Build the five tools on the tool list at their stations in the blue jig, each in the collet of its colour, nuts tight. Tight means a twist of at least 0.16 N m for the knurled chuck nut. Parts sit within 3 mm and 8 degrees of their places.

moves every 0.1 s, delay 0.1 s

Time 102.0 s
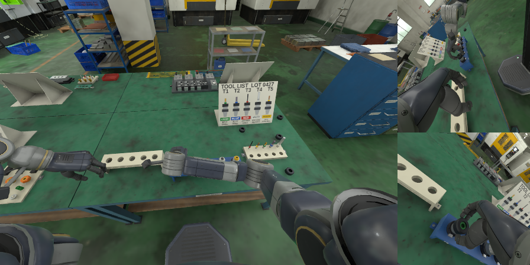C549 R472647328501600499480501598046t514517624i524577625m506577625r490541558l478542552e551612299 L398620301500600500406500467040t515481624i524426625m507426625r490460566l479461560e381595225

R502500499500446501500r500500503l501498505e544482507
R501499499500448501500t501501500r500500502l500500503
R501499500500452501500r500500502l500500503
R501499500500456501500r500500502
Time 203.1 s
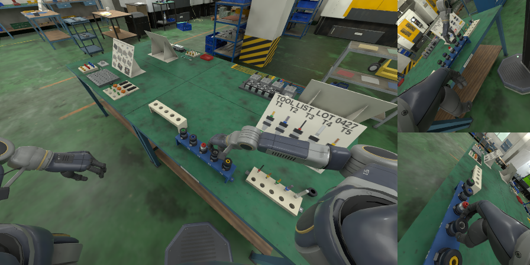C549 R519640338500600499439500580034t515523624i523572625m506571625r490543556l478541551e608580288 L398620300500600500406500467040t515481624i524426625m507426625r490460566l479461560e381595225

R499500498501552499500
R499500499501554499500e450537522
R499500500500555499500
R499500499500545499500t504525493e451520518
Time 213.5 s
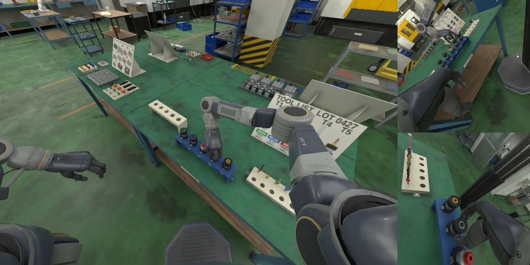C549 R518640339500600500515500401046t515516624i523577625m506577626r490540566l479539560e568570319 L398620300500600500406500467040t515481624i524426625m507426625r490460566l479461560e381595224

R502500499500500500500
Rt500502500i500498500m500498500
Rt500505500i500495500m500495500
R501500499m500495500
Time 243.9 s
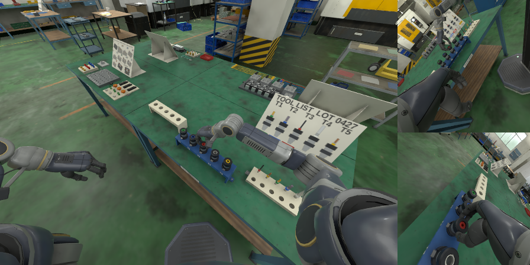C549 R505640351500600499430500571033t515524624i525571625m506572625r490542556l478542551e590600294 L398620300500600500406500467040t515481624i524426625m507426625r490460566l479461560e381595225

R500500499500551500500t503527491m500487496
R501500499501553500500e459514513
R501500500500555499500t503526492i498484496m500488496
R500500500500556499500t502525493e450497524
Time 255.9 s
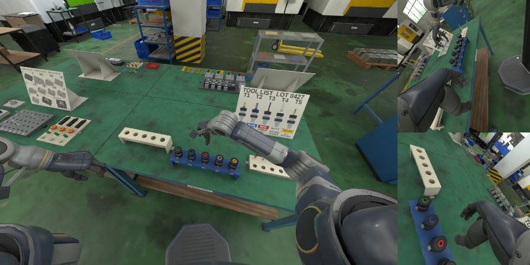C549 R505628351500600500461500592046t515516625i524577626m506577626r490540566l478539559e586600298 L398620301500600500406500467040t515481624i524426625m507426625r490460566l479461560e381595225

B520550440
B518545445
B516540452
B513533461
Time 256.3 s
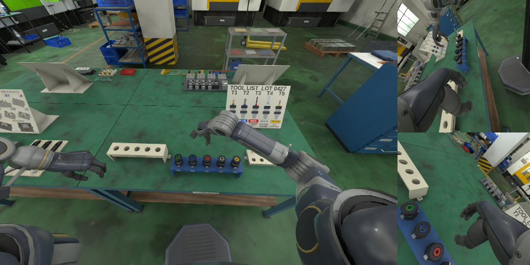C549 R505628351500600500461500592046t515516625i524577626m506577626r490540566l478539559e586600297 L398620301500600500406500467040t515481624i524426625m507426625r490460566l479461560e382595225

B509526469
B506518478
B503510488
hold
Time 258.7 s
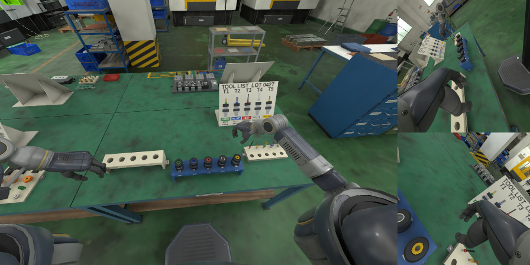C549 R555641361499600500452500588036t515521624i524572625m506572625r490540566l479539560e605601271 L398620301500600500406500467040t515481624i524426625m507426625r490460566l479461560e381595225

R554513510501497500500
R554514509500497499500
R554515509500497499500e503493506
R552516509500497500500e501493510
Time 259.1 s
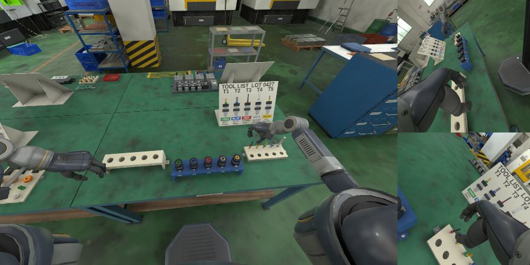C549 R579647365499600500448500585036t515521624i524572625m506572625r490540566l479539560e607600268 L398620301500600500406500467040t515481624i524426625m507426625r490460566l479461560e380595225

R545519508501497500500e497497513
R535523506501497499500e495499515
R525520504500498499500
R516514502
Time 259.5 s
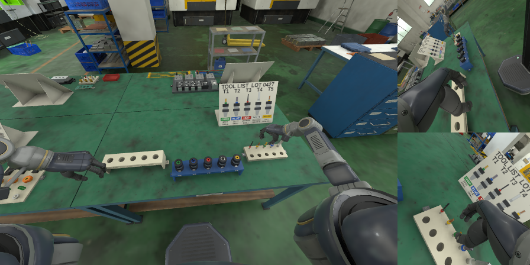C549 R599656369499600500444499583036t515521624i524572625m506572625r490540566l479539560e606598273 L398620301500600500406500467040t515481624i524426625m507426625r490460566l479461560e380595225

R508507500
hold
hold
R499507499t500504500i500497500m500496500
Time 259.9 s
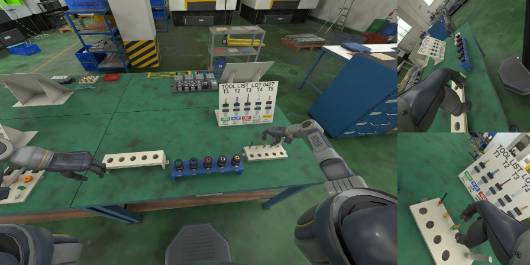C549 R604660370499600500443500582036t515521624i524572625m506572625r490540566l479539560e605598276 L398620300500600500406500467040t515481624i524426625m507426625r490460566l479461560e380595225

R498515500501500499500i500496500m500495500
R498518500t500504500i500496500m500495500
R499517499t500503500i500496500
R499513499i500499500
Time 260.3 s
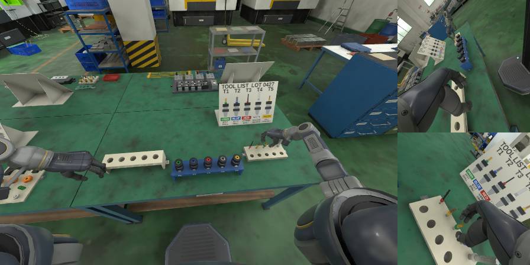C549 R603666370500600500443500582029t515525624i524569625m506568625r490540566l479539560e603600277 L398620301500600500406500467040t515481624i524426625m507426625r490460566l479461560e380595225

R500509499t501513497i499494499m500493498r500500498l500500498
R500504499t500501500i500499500m500498500r499500500l500499500
Rt500510498i499494499m500495498r500500498l500500499
Rt499495502i500502501m500504501r500500501l500500501
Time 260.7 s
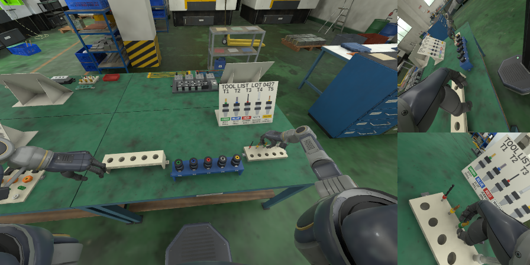C549 R603670370500600501443500582016t516533623i523564625m506563624r490540565l479539559e601601278 L398620300500600500406500467040t515481624i524426625m507426625r490460566l479461560e380595225

hold
hold
hold
hold
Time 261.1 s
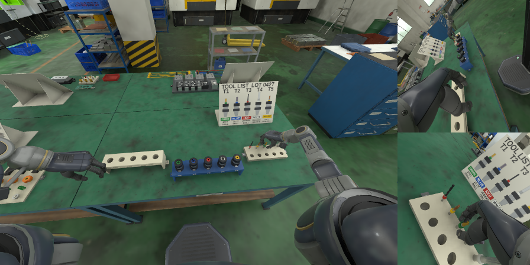C549 R603670370500600501443500582023t515528624i523566626m506566625r490540566l478539559e601601278 L398620300500600500406500467040t515481624i524426625m507426625r490460566l479461560e380595225

hold
hold
hold
Rt500506500i500494500m500495500
hold
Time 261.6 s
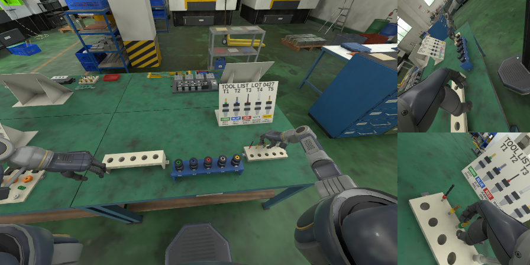C549 R603670370500600501443500582024t515528625i523566626m506567625r490540566l478539560e601601278 L398620300500600500406500467040t515481624i524426625m507426625r490460566l479461560e380595225

Rt500506500i500494500m500495500
Rt500505500i500494500m500495500
Rt500505500i500494500m500495500
Rt500501500i500499500m500495500
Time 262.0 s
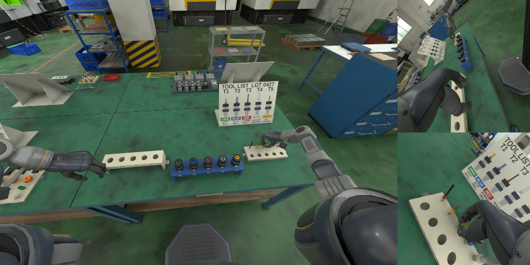C549 R603670370500600501443500582011t515534625i524559626m506560625r490540566l478539560e601601278 L398620300500600500406500467040t515481624i524426625m507426625r490460566l479461560e380595225

Rt500503499i500497499m500499500
Rt501508497i499495498m500498498r500500499l501500499
Rt501511496i499494498m500498498r500500497l501500497
Rt501510497m500497498
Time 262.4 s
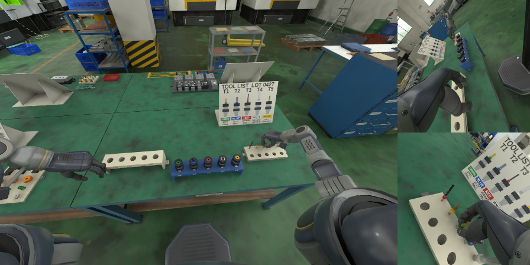C549 R603670370500600501443500582009t515535625i524558626m506559625r490540565l479539559e601601278 L398620301500600500406500467040t515481624i524426625m507426625r490460566l479461560e380595225

R500495499i499494498m500496498r500500497
R500485499r500500497l501500498
R500473499500498500500l501501498
R499462498500494500500t502510497r500500497l501501498e512484500
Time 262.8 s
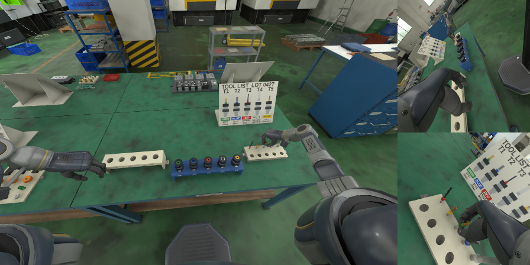C549 R603666370500600501443500582008t515536624i524557626m506559625r490540562l479539556e602601277 L398620300500600500406500467040t515481624i524426625m507426625r490460566l479461560e380595225

R493457496500491500500r500500497l500500498e513482499
R477459492500489500500t502511497i498494498m500495498l500500498e511488496
R462468487499487500500i498493498r500501497l500500498e507495493
R453477484499487500500t502512496m500494498l500501498e503500494
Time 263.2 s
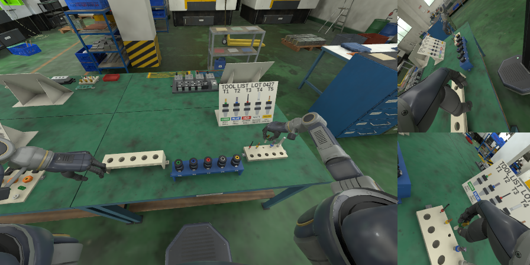C549 R596649368501600501431500573008t515536624i524557626m506559625r490540559l479540553e607595275 L398620300500600500406500467040t515481624i524426625m507426625r490460566l479461560e380595225

R448484482500487501500e500503495
R446488482500487501500r499501499e498504497
R446491482500487501500r499501499l500501499e497504502
R446491482500487501500
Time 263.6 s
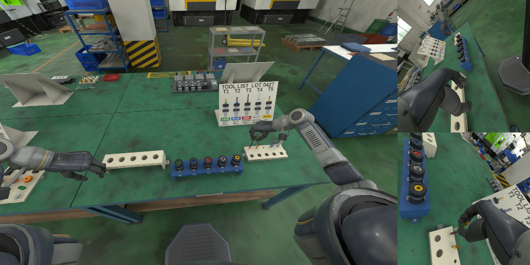C549 R573642361501600501418500557007t515536624i524557626m507559625r490541557l479541552e608596272 L398620301500600500406500467040t515481624i524426625m507426625r490460566l479461560e381595225

R446491482499487500500
R447491482499487500500r500502499e494501512
R446491482500487501500e493499514
R446491481500487501500e492499517
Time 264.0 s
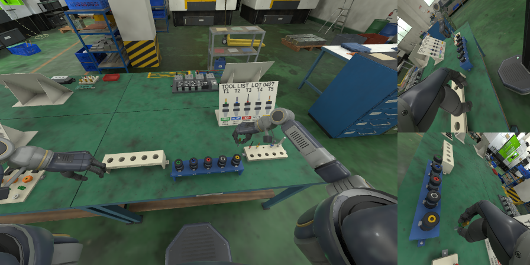C549 R549638353501600500408501540007t515536624i524557626m507559625r490543556l478542551e606597276 L398620301500600500406500467040t515481624i524426625m507426625r490460566l479461560e381595225

R447492481500487500500e489499520
R447491482500487500500e486498524
R447491482500487501500e484497526
R447491482500487501500e481497528
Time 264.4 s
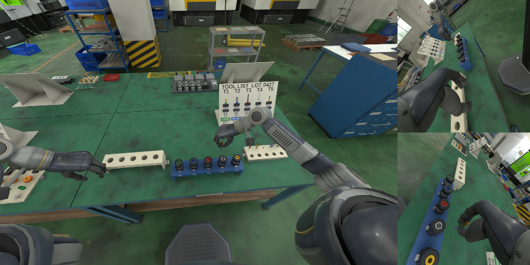C549 R524635345501600500402501520007t515536624i524557626m507559625r490543555l478542551e601596284 L398620301500600500406500467040t515481624i524426625m507426625r490460566l479461560e381595225

R447492482500488500500e477496529
R447495482500488500500e473496529
R446497482500487501500e469497528
R446498481500487501500e465496528
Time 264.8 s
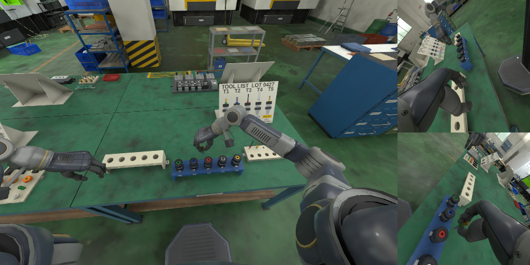C549 R500632338501600500400501501007t515536624i524557626m507559625r490543555l478542551e591594297 L398620300500600500406500467040t515481624i524426625m507426625r490460566l479461560e381595225

R450499482500487501500e464495525
R455500484501487501500e464496521
R464502487501489501500e469497515
R476504491500492501500
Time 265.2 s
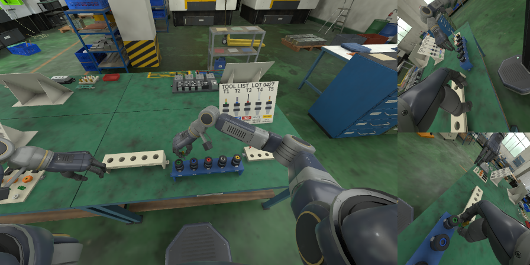C549 R478632331500600501402500480007t515536624i524557626m507559625r490543555l478542551e576592309 L398620300500600500406500467040t515481624i524426625m507426625r490460566l479461560e381595225

R487504494500495501500
R495502496
hold
hold
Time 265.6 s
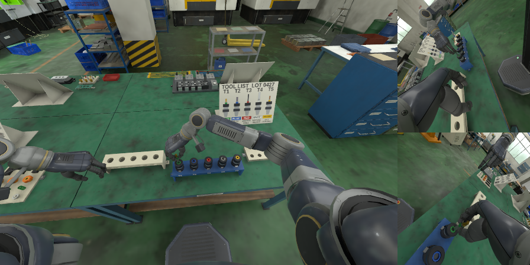C549 R473634329500600500403500474007t515536624i524557626m507559625r490543555l478542551e569592311 L398620300500600500406500467040t515481624i524426625m507426625r490460566l479461560e381595225

hold
hold
R502502499
R502505498
R502505498
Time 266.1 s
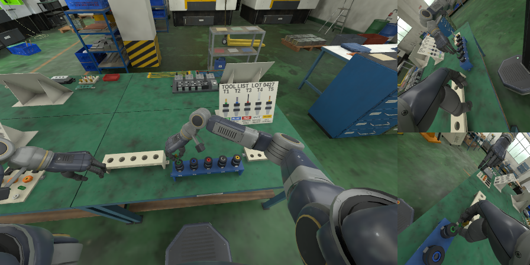C549 R473634329499600500403500474007t515536624i524557626m507559625r490543555l478542551e569593311 L398620300500600500406500467040t515481624i524426625m507426625r490460566l479461560e381595225

R502503499
R501503500
R501504499
hold
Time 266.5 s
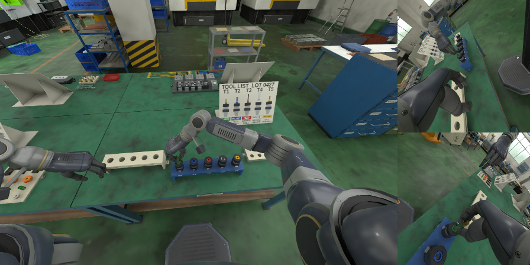C549 R473636329500600500403500475007t515536624i524557626m507559625r490543555l478542551e569594310 L398620300500600500406500467040t515481624i524426625m507426625r490460566l479461560e381595225

hold
hold
hold
R502500500t503511497i499492497m499494497
R502501500
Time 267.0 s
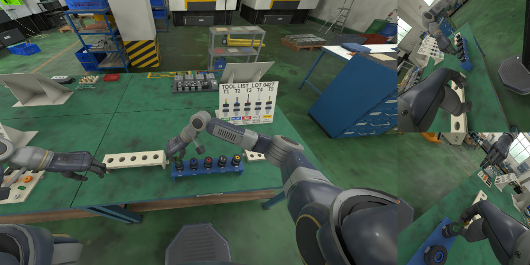C549 R473637329500600500403500474007t515536624i524557626m507559625r490543555l478542551e569594310 L398620300500600500406500467040t515481624i524426625m507426625r490460566l479461560e381595225

R502505500
R502508499
R502510499
R501511499
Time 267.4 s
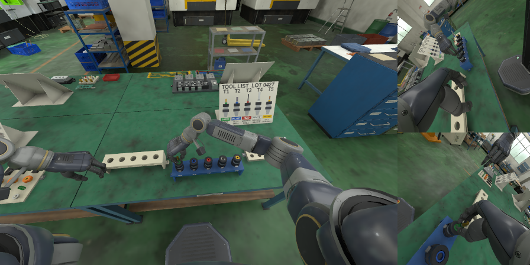C549 R473640329499600500403500474007t516535625i525556626m506558625r490543555l478542551e569595309 L398620300500600500406500467040t515481624i524426625m507426625r490460566l479461560e381595225

R501510499
R501507499
hold
hold
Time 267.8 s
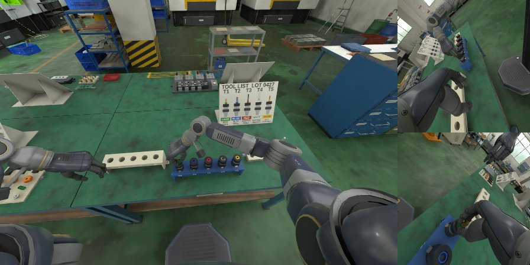C549 R473644329499600500403500475007t516535625i525556626m506558625r490543555l478542551e569597308 L398620300500600500406500467040t515481624i524426625m507426625r490460566l479461560e381595225

R501501499500499500500t501509497i498495498m500497499
Rt500503499i499498499m500499499
R501501499500498500500t500499500i500501500m500501500
R501501499500495500500t500498500i500502500m500502500
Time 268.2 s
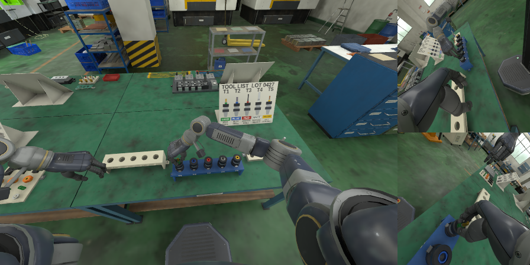C549 R473644329499600500404500473008t515535624i524557626m506558625r490543555l478542551e568597309 L398620301500600500406500467040t515481624i524426625m507426625r490460566l479461560e381595225

R501501500500481500500t500496500i500503500m500503500
R502501500501464499500t500495500i500505500m500504500e473485516
R501501500500456500500t500488500i501515500m500513500r500498504l500499504
R501501500500453500500t500485500i501522499m500517501r500499503l500499503
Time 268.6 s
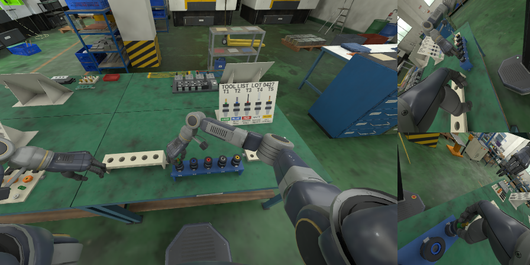C549 R473644329500600501420501440016t516531625i524560625m506562625r490543555l478542551e562594312 L398620301500600500406500467040t515481624i524426625m507426625r490460566l479461560e381595225

R501501498500452500500i500523499m500513501r500498507l501498506
R500500497500453500500i499518499r500499503l500500503e447478508
R500498498500453500500i499501500r500500502l500500503
R500498499500453500500i500494501r500500502l500500502
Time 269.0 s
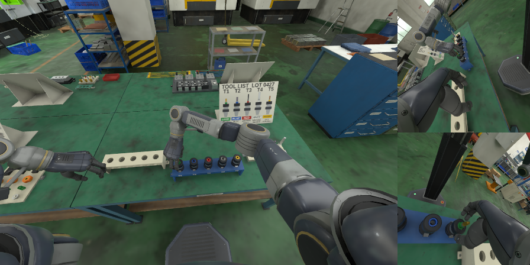C549 R473644329499600500480500402049t515517624i524584624m506577626r490541562l478540556e542586317 L398620300500600500406500467040t515481624i524426625m507426625r490460566l479461560e381595224

R500499499500453500500
R501499499500457500500
R501503498500474499500r500500502l501500501
R502507499501491499500r500500502
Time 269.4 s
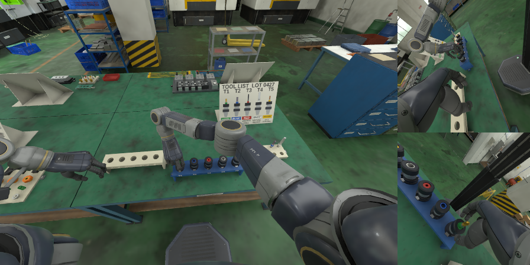C549 R473645329499600499544499410046t515516624i524577625m506577626r490541563l478540558e522579314 L398620300500600500406500467040t515481624i524426625m507426625r490460566l479461560e382595225

R503508499e495499498
R502506499r500499501l500499501
Rr500499501
R500501498
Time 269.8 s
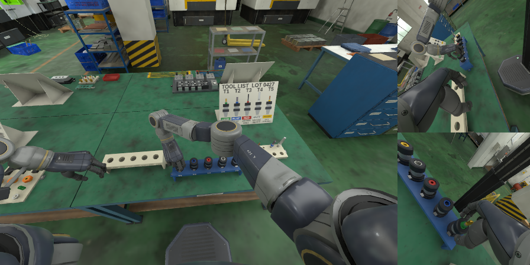C549 R473648329500600500547500412046t515516624i524577625m506577626r490540565l479539559e519579313 L398620300500600500406500467040t515481624i524426625m507426625r490460566l479461560e381595225

hold
hold
hold
hold
R503499499
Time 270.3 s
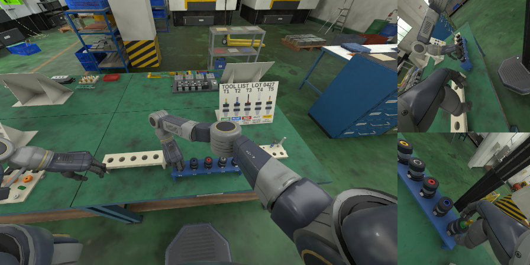C549 R473648329500600500547500412046t515516624i524577625m506577626r490540566l479539560e519579313 L398620300500600500406500467040t515481624i524426625m507426625r490460566l479461560e381595225

hold
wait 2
Rt500505500i500495500m500494500
hold
Ri500495500m500494500
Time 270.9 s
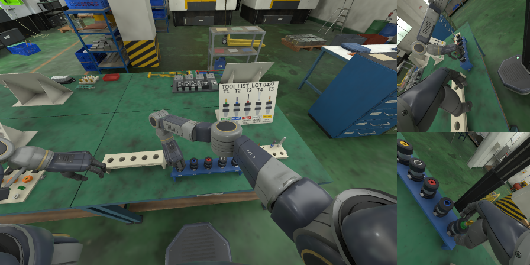C549 R473648329500600500547500412044t515517625i524576625m506576626r490540566l479539560e519579313 L398620300500600500406500467040t515481624i524426625m507426625r490460566l479461560e381595225

Rt500504500i500495500m500500499
Rt499504500i500495500
Rt500507498i499497499m500494498
R501499499t502524493i498489497m500485495r500501498l501501498
Rt503533488i498484495m500480493r500500497
R502499499500512501500m500481494l501500497
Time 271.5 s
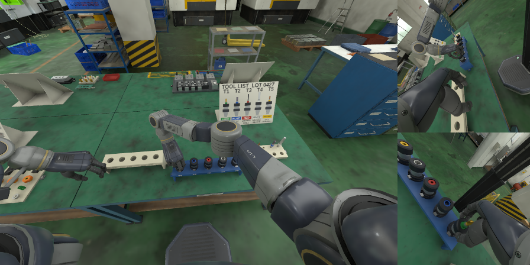C549 R473648329500600500547500412035t515523624i524571625m506573625r490540566l479539559e519579313 L398620300500600500406500467040t515481624i524426625m507426625r490460566l479461560e381595225

R502499499500532501500t503531489i498484496r500500497l501500497
R502499499500546500500r500500497
R502499499500550500500t503532488i497483495m499480493r500500497l500500498e550515507
R502499499500551500500t504537485i497481494m499478491r500500497l500500498
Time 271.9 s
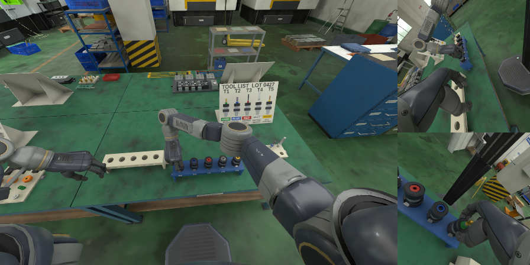C549 R473648329500600500507500400033t516524624i524571625m507573625r490540562l479539556e530583316 L398620300500600500406500467040t515481624i524426625m507426625r490460566l479461560e381595225

R502499499500551500500t505540482i497478493m498476490l500500498
R502499499501551500500t505542481m498475490r500501497l500501498e554521490
R502499499501551500500i497478493l500501498
R502499499500551501500e545517483
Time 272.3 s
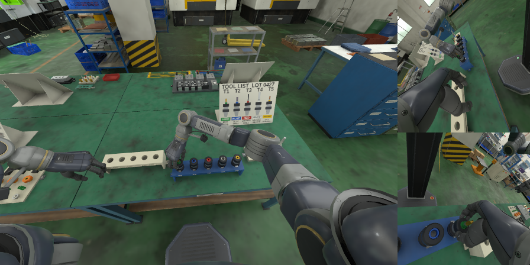C549 R473648329501600500434501425032t516524624i524571625m505573625r490540559l479540553e554592314 L398620300500600500406500467040t515481624i524426625m507426625r490460566l479461560e381595224

R502500499500551501500r499501499l500501499
R502500499501549500500e526523475
R502500499501547499500
R502500499501547499500r500501499l500501499
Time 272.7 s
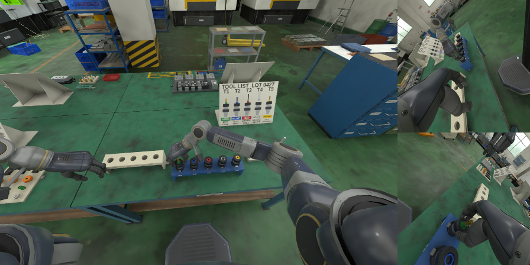C549 R473648329500600500400500492032t516525624i524571625m504572625r490541557l478541552e571601305 L398620300500600500406500467040t515481624i524426625m507426625r490460566l479461560e381595225

R502499499501546500500e496525479
R502499500501546500500
R502499500501549499500
R501500499500551499500
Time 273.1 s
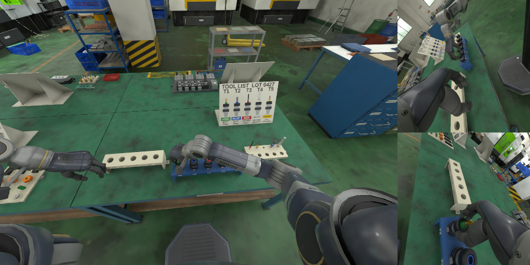C549 R473648329500600500419500559032t516524624i524571625m504572625r490542556l478542551e570612295 L398620301500600500406500467040t515481624i524426625m507426625r490460566l479461560e381595225

R501500499500551500500e461510497
R501500499501549499500t503542480i497477492r500501500
R502499499501541499500
R503499499500532500500
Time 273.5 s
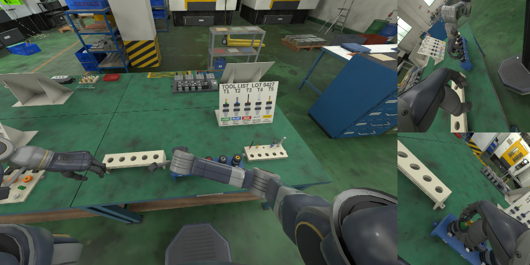C549 R473648329500600500483500599032t514525624i525570625m504572625r490542556l478542551e554618292 L398620301500600500406500467040t515481624i524426625m507426625r490460566l479461560e381595225

R504499500500523500500
R504499499500516499500
R504499499500509499500t512542481i495479493
hold
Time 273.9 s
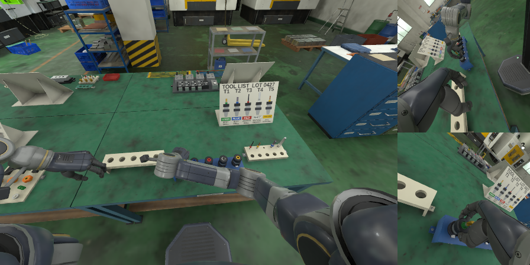C549 R473648328500600500519500598031t508525623i526569625m505573625r490543556l478542551e544617293 L398620300500600500406500467040t515481624i524426625m507426625r490460566l479461560e382595225

R505499499t515542481
hold
Rt511531489i496485495m501482493
Rt503510498i498495499m500494499
R505499499499500500500t499499500i500501500m500501500
R504499499499499500500t499498500i500502500m499502500e502497504
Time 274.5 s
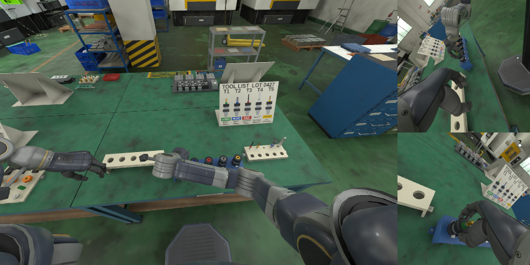C549 R473648329500600501521499598032t509524623i527569625m506573626r490543556l478542551e543617293 L398620300500600500406500467040t515481624i524426625m507426625r490460566l479461560e382595225

R504497499500498500500t499497500i500503500m499503500
R503488499500498500500t500496500i499503500m499504500
R501478499499497500500t504489500i499510500m501508500r500500503l500500503
R499468499499495500500t505492500i497509500m501505499r500499504l501498505
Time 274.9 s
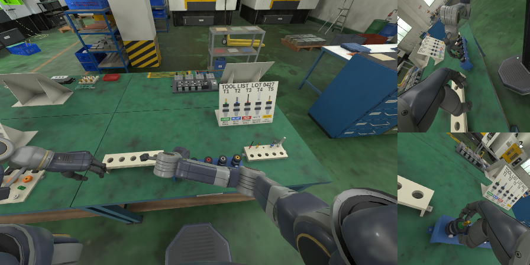C549 R473646329500600500519500598039t508521624i527573625m504576626r490543556l478542551e544616294 L398620301500600500406500467040t515481624i524426625m507426625r490460566l479461560e381595225

R505464501500493500500t505495500i497504500m502501499r500498507l501497505
R527476508500492500500t503500500l501498505e524497505
R548491515500492500500r500500503l500500503e544506494
R557501518500492500500r500500502l500500502e551512481
